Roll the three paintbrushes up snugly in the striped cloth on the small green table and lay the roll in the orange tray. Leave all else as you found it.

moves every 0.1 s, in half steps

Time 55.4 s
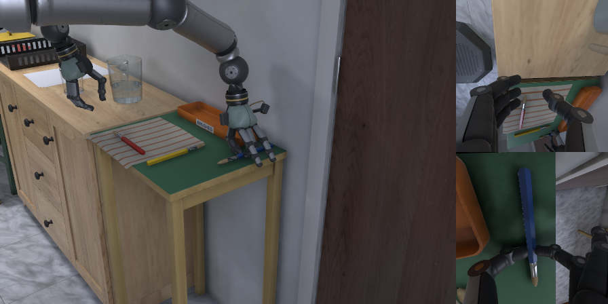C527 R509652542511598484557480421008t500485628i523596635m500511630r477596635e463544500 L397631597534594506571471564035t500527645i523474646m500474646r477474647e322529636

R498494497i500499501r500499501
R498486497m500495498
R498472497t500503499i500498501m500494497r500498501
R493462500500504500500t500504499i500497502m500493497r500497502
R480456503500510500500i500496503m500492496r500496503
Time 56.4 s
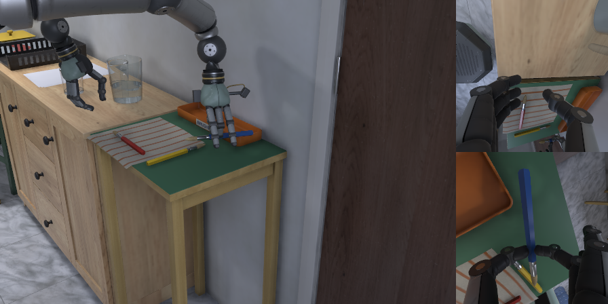C527 R488640549503597477522477405007t500486629i523586641m500511631r477586641e462537502 L397631597534594506571471564035t500527645i523474646m500474646r477474647e322529636

R398498532495558503500t500504498i500497502m500493496r500497502e463490546
R395500531494558501500i500497502r500497502e465492547
R400500528494558501500t500503499i500498501m500494497r500498501e469498538
R397500530494560501500i500501499m500495497r500501499e473504533
R397500530497558502500e478506525 Le504498500
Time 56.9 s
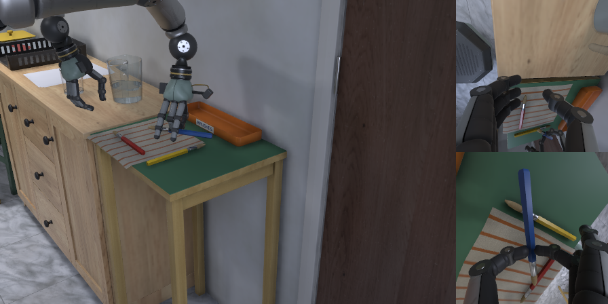C527 R459641559489596474469472409007t500486629i523584643m500511631r477584643e454535512 L396632597533594506571471564035t500527645i523474646m500474646r477474647e322530636

R397500530497558502500t500502499i500502499r500502499e482502520
R403498529496558500500i500501499m500496498r500501499e482504516
R403504526494556501500i500501499r500501499e486518516
R420500523497546502500i500502498r500502498e492508510
R436498518497536502500i500503498r500503498
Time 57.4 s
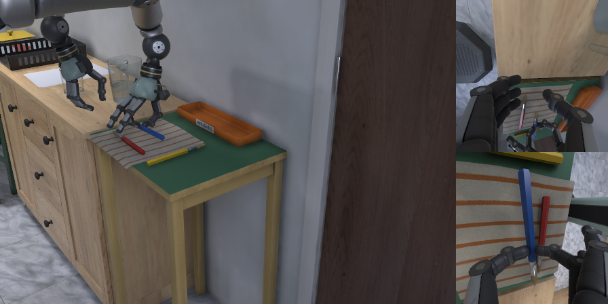C527 R435641567476595479430468436007t500486629i523586641m500511631r477586641e451536516 L397631597534594506571471564035t500527645i523474646m500474646r477474647e322529636

R457498510498526501500
R476500503500516500500i500502499r500502499
R493498500i500502499r500502499
R499498498501500502500i500502499r500502499
hold
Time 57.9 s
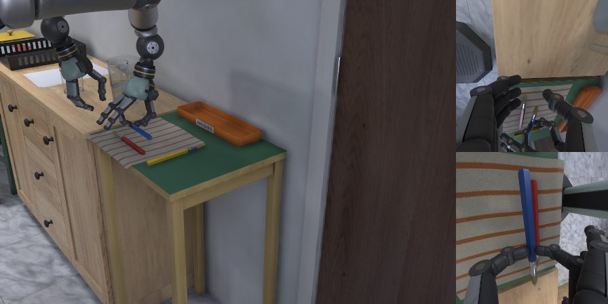C527 R430641569474595481425467443007t500486629i523589639m500511631r477589639e451538516 L397631597534594506571471564035t500527645i523474646m500474646r477474647e322529636

hold
R498504497
R500512496
R501520497
R499526498
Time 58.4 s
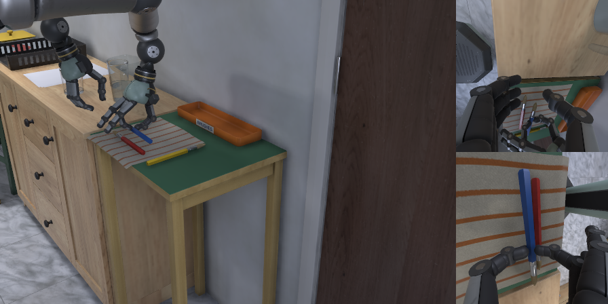C527 R430645569474594481425467443007t500486629i523590639m500511631r477590639e451540516 L397631597534594506571471564035t500527645i523474646m500474646r477474647e322529636

R499528498
R501526497i500501499r500501499
R500518496
R500510496t500501499m500497498
R501504497t500501500i500500501m500499500r500500501
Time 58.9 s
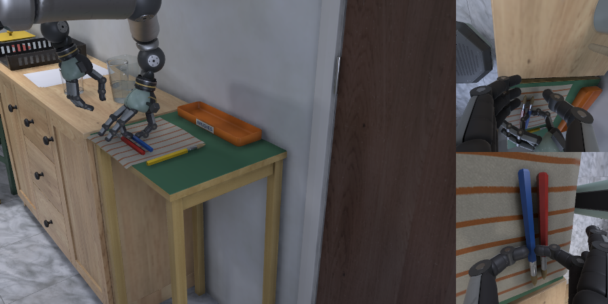C527 R430650569474595481425467443007t500486629i523591638m500511631r477591638e449544517 L397631597534594506571471564035t500527645i523474646m500474646r477474647e322529636

Rt500499500i500499501m500501500r500499501
hold
Rt500499500m500501500
Rt500498500m500502500
Rt500496500i500503498m500504500r500503498
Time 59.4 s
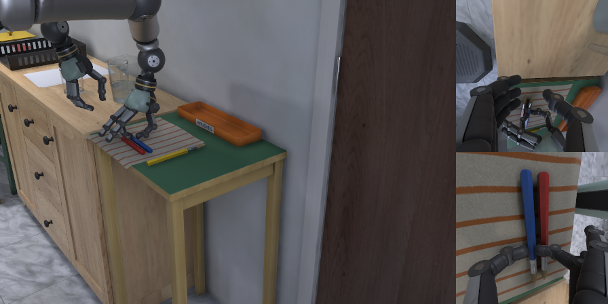C527 R430650569474595481425467443011t500484629i523589639m500513631r477589639e449544517 L397631597534594506571471564035t500527645i523474646m500474646r477474647e322529636

Ri500508494m500505500r500508494
Ri500510493r500510493
Ri500509493r500509493
Ri500506495r500506495
hold
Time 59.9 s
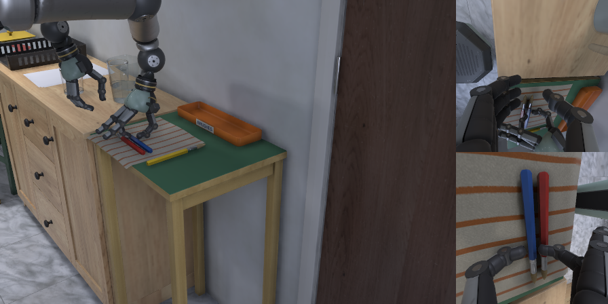C527 R430650569474595481425467443018t500481629i523599632m500517631r477599632e449544517 L397631597534594506571471564035t500527645i523474646m500474646r477474647e322529636

Ri500504496r500504496
Ri500504496r500504496
R499494498i500503498
R501482497
R501472497500502500500i500504496
R506462494500506500500i500502498
R513458490499514498500t500499500m500501500
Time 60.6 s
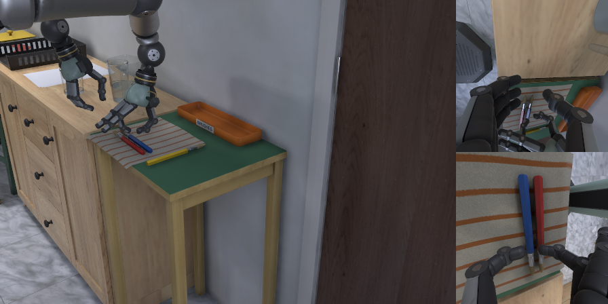C527 R431645569473595481424467444018t500481629i523602629m500517631r477599633e451541516 L397631597534594506571471564035t500527645i523474646m500474646r477474647e322529636

R522462482499526498500t500497500m500503500
R529472475500538500500
R539482467502550499500
R541492463501556497500
R544496461499560498500
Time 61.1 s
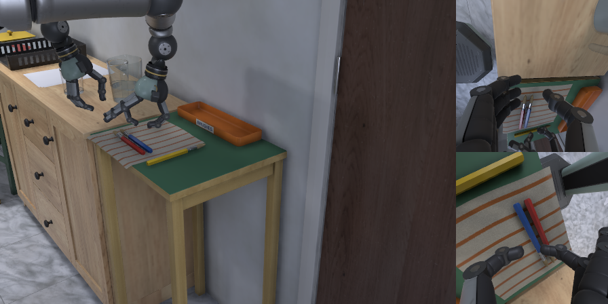C527 R439639562470595492407469478024t500478629i523602629m500520631r477599633e464540500 L397631597534594506571471564035t500527645i523474646m500474646r477474647e322529636

R543496462499560498500
R543496462501560497500
R543496462501558497500e530508423
R543496460500560500500
R543496462502560499500
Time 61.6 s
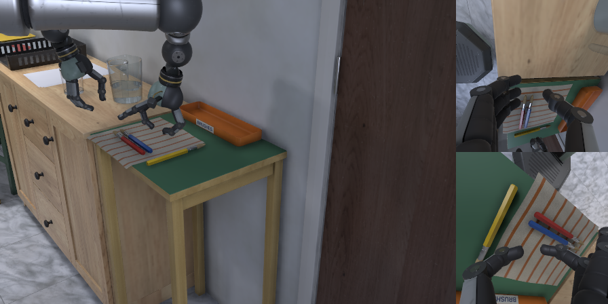C527 R451638553472596509410471532024t500478629i523602629m500520631r477599633e473543477 L397631597534594506571471564035t500527645i523474646m500474646r477474647e322529637

R541498463501558497500
R540496466499556498500
R532498471499546498500
R527502474501540497500
R516504483500526500500
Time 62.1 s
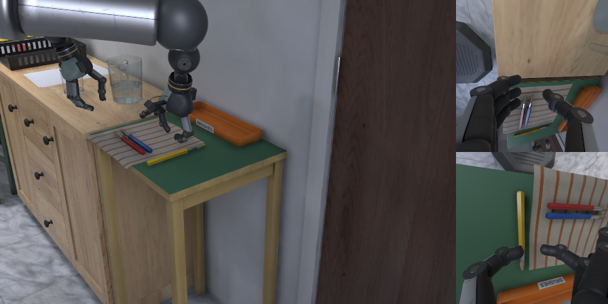C527 R461638545482596520434473570024t500478629i523602629m500520631r477599633e475546460 L397631597534594506571471564035t500527645i523474646m500474646r477474647e322529636

R510502489500514500500
hold
R499500498
R497500499500500500500
hold
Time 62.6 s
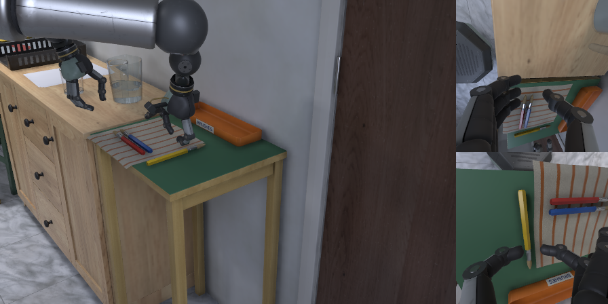C527 R462639543483596521439473575024t500478629i523602629m500520631r477599633e475547458 L397631597533594506571471564035t500527645i523474646m500474646r477474647e322529636

R499500498
R499506498499500498500
R498514501498500497500
R497528502495500496500
R495540503495502496500e495514531
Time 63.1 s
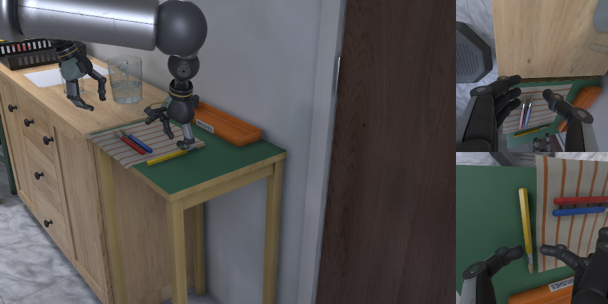C527 R462643544485597518439476575024t500478629i523602629m500520631r477599633e475548460 L397631597533594506571471564035t500527645i523474646m500474646r477474647e322529636

R495542503495502496500
R497536502495500496500
R498526501
R497518499
R499508498
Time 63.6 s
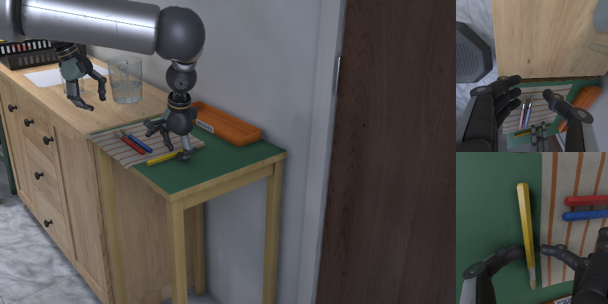C527 R462651545487598516439480576024t500479629i523602629m500520631r477599633e474552465 L397631597533594506571471564035t500527645i523474646m500474646r477474647e322529636

R499502498
R499502498t500503500m500497499
Rt500506500m500494499
hold
Rm500495500
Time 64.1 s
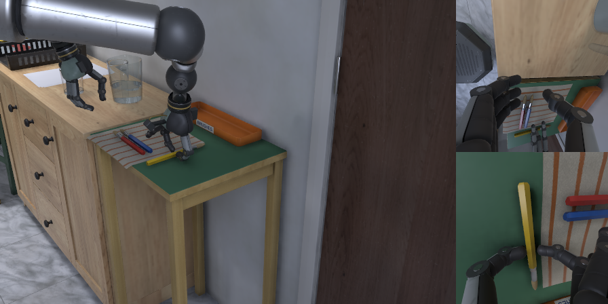C527 R462652545487598515438480576016t500482628i523602629m500516630r477599633e474552465 L397631597534594506571471564035t500527645i523474646m500474646r477474647e322529636

Rm500495500
Rt500503500
Rt500503500
Rt500502499m500495498r500503497
Ri500497503m500495497r500502498
Rt500502498i500496504m500494497r500501499
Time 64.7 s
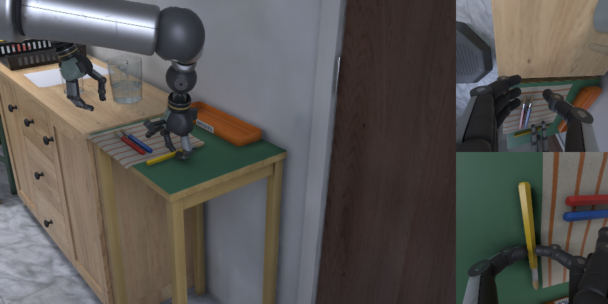C527 R462652545487598516438480576009t500485629i523602630m500511630r477598633e474552465 L397631597533594506571471564035t500527645i523474646m500474646r477474647e322529636

hold
Rt500503499i500498501m500495498
Ri500499501r500502498
Rm500494497r500501499
Rt500504499i500496503m500493497r500501499
